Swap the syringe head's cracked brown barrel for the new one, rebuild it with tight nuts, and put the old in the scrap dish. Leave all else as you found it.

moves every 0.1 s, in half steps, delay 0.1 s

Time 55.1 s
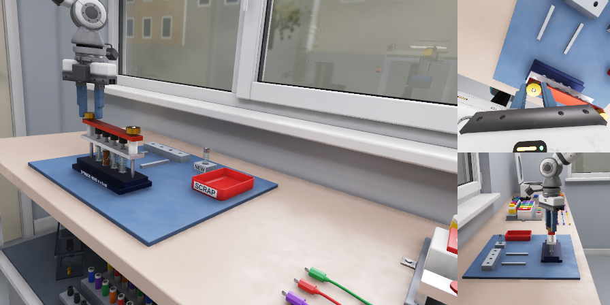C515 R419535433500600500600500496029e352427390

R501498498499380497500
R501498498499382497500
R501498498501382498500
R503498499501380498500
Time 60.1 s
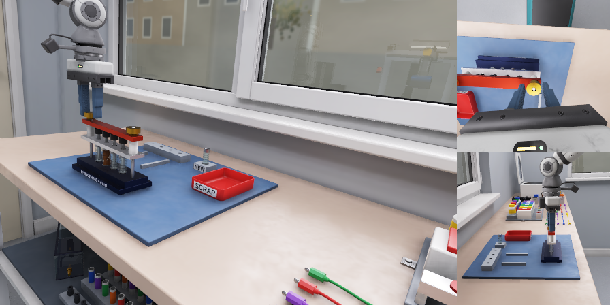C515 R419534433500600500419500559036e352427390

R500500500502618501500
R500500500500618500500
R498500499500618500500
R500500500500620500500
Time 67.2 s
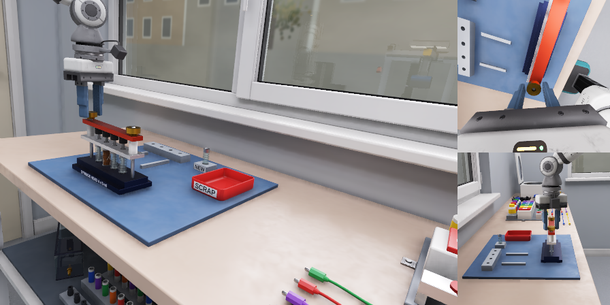C515 R419534433500600500462500408036e351427390

R500500500502614501500
R500500500502614501500
R500500500502614501500
R500500500499614502500
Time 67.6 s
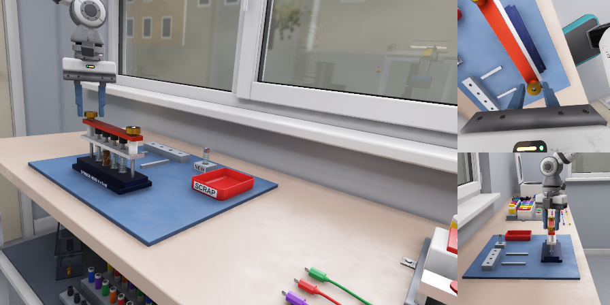C515 R419534433500600500408500462036e351427390

R500500500499614502500
R500502500500614500500
R500502500502614501500
R500500500502614501500
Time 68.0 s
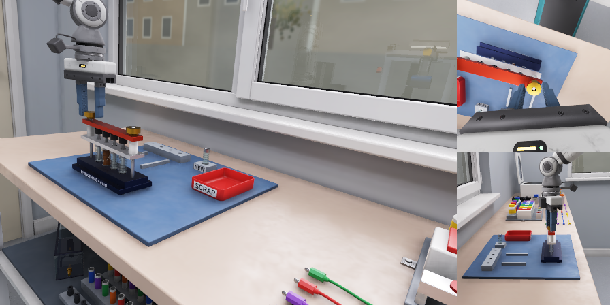C515 R419534433500600500408500538036e352427390

R500500500502614501500
R500500500500604500500
R498500499500566500500
hold
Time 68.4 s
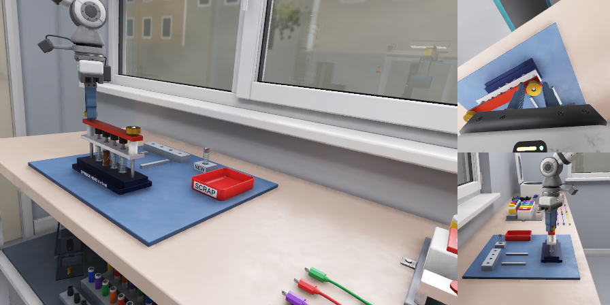C515 R419534433500600500460500592036e352427390

hold
R500498500500500500464
hold
hold
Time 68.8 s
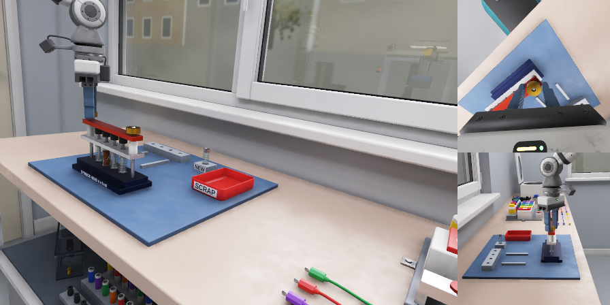C515 R419534433500600500471500596036e352427390

R500500500
hold
hold
R500500500500490500500
R500500500500452500500
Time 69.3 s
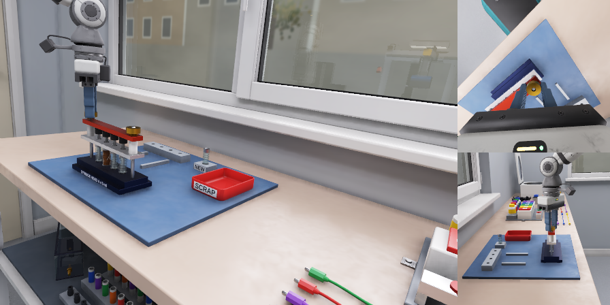C515 R419534433500600500471500596029e352427390

R500500500500412500500
R500500500500390500500
R500500500500386500500
R500500500498386499500
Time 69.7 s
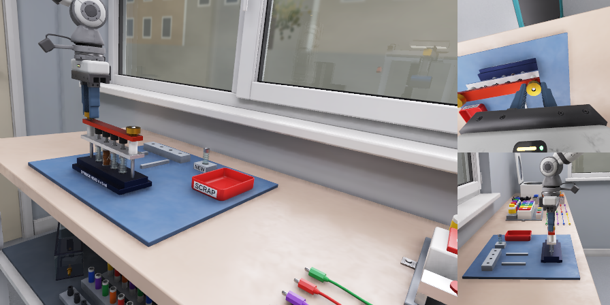C515 R419534433500600500422500563029e352427390

R500500500498386499500
R500500500498386499500
R500500500499386497500
R500500500499386497500
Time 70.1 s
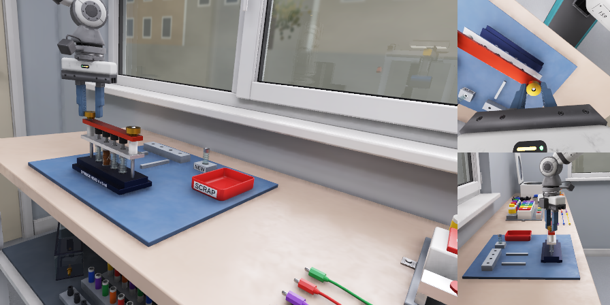C515 R419534433499600500401499490029e352427390

R500500500501386498500
R500500500501386498500
R500498500501386498500
R500498500501386498500
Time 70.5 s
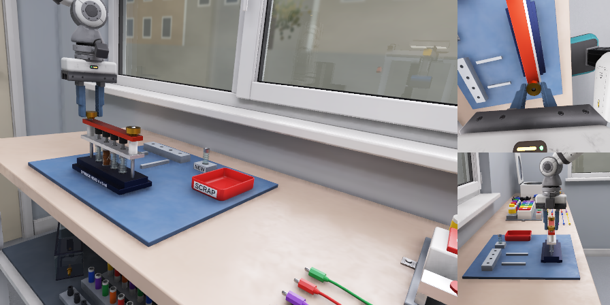C515 R419534433499600500437500423029e352427390

R500498500501386498500
R500498500499386497500
R502496501498396499500
R500498500500434500500
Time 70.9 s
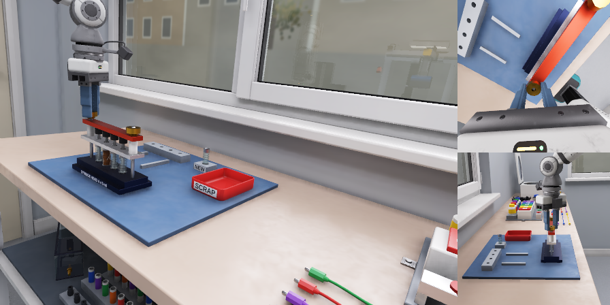C515 R419534433500600500510500400029e351427390

R500498500500472500500
hold
hold
R500496500
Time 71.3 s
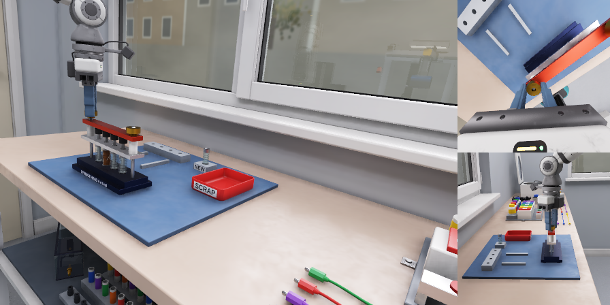C515 R419533433500600500530500405029e351427390

R500482500
R504464495500506500500
R522456477500532500500
R544462454502562501500
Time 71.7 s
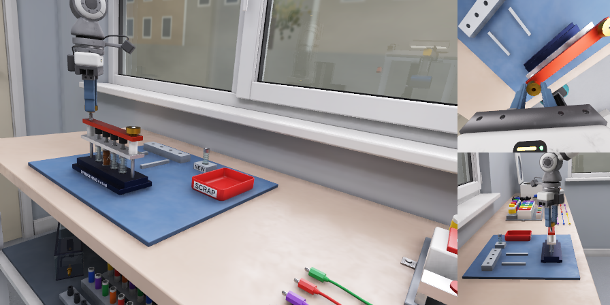C515 R420529433500600500527500404029e350427389

R566482436502588501500
R575500425500600500500
R579510420497606501500
R579510420498610499500
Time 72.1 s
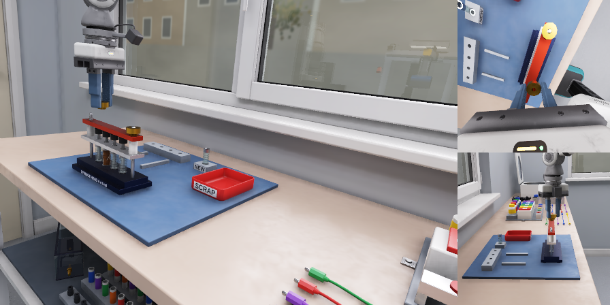C515 R432526420500600501467501406029e353427387

R579510420500610500500
R579512422500608500500
R578520424500606500500
R574532427498600499500
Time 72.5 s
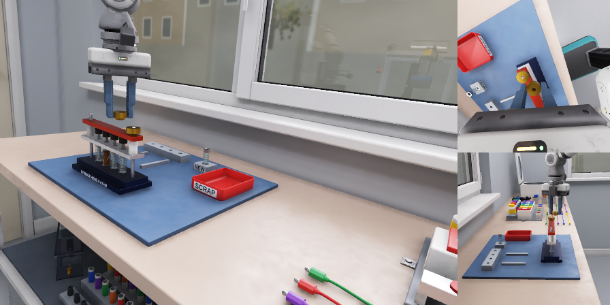C515 R448528404499600501411500454029e364430385

R564554435500590500500
R558574443500578500500
R552586450500572500500
R551588449498570499500
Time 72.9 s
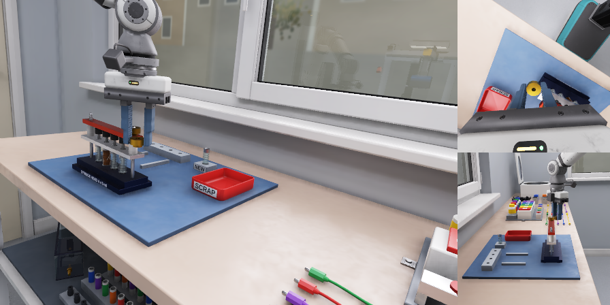C515 R461540392500600500401499512029e378436383

R550588450500570500500
R549586452500566500500
R536584466500548500500
R518574480499526497500
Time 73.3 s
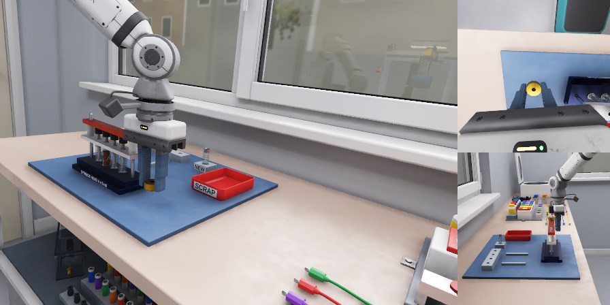C515 R471558382499600500417499556029e392445380

R505550494499510497500
R501526498
R500508500
hold
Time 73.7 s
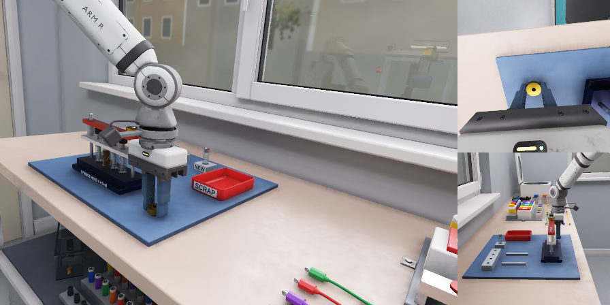C515 R472567381500600500422500562029e399450379

hold
R499502502500500500513
hold
hold
hold
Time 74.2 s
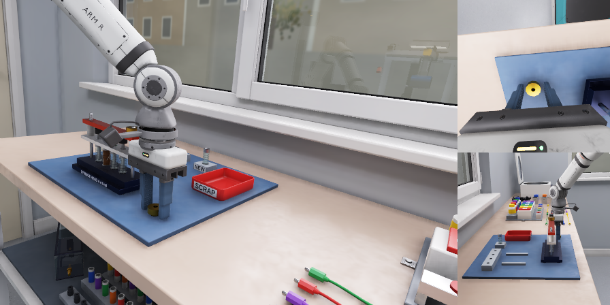C515 R472567381500600500421500562042e399450379

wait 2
R500484500
R497466501500504500500
R494446508502532501500
R489436515502562501500
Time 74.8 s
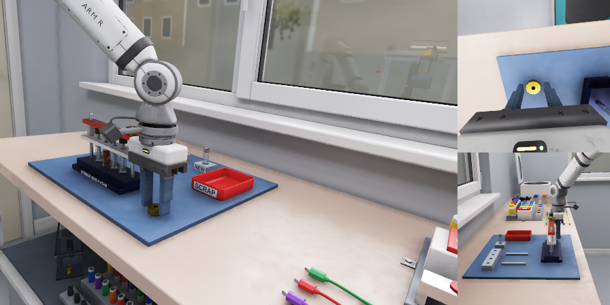C515 R472564381500600500422500563042e397449379

R485436522502590501500
R481442526500602500500
R478450527500608500500
R478454527502610501500
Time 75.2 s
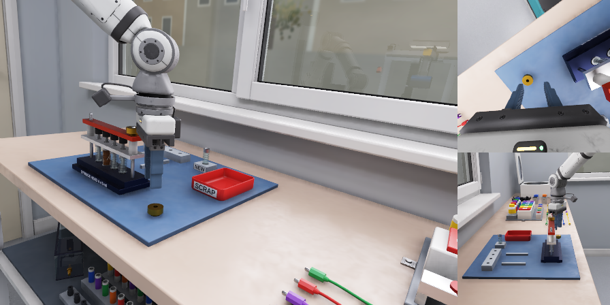C515 R469552385500600500466500594042e390443380

R478454527502610501500
R482454529502610501500
R480454528502610501500
R481454526502610501500
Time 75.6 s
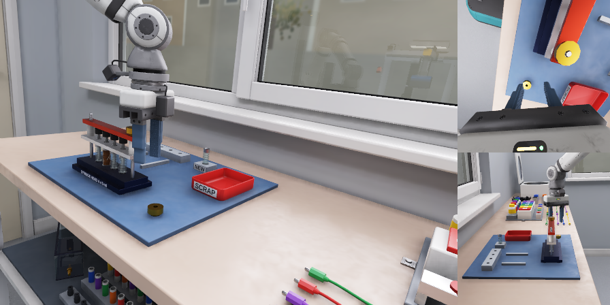C515 R465543390501600500539500592042e383439382

R481454526502608501500
R481456526502608501500
R480460528502610501500
R478466527502610501500
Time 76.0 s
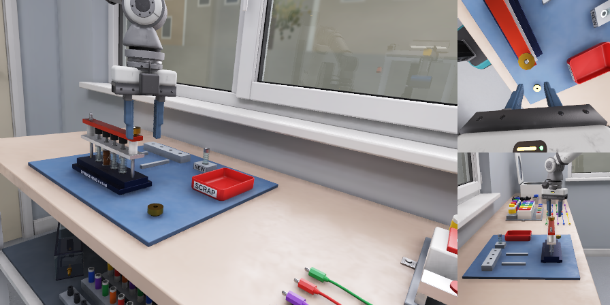C515 R462534396500600500591500541042e377436384

R481478526502610501500
R481492526502610501500
R480498528501610503500
R481500526501608503500
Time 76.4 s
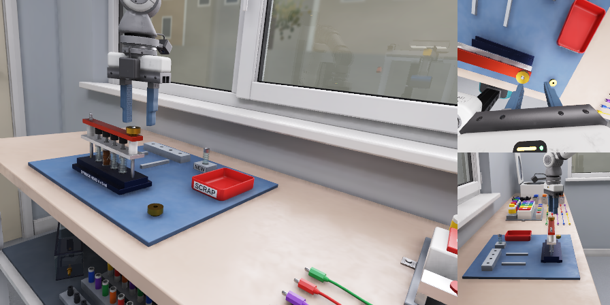C515 R458529401500600500594500467042e373434385

R483500523500594500500
R487502518500574500500
R490502511500544500500
hold
